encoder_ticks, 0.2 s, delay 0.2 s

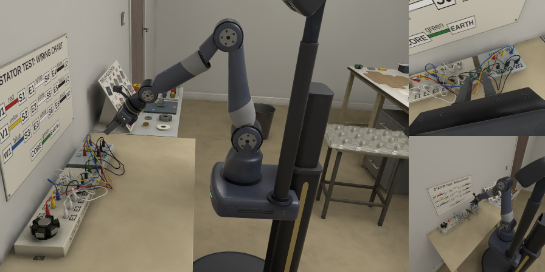R joints 4 21 104 -9 13 5, 571 -41 213, 67 -8 -74, -5 -100 6, 26. Torso joints 508. Base. Camera 274 1225 794, -4 -91 -42, -100 2 7
2090,2287,3227,1948,2198,2110,26,508,0,0,2048

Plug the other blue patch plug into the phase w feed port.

2016,2280,3289,1831,2144,2292,26,508,0,0,2048
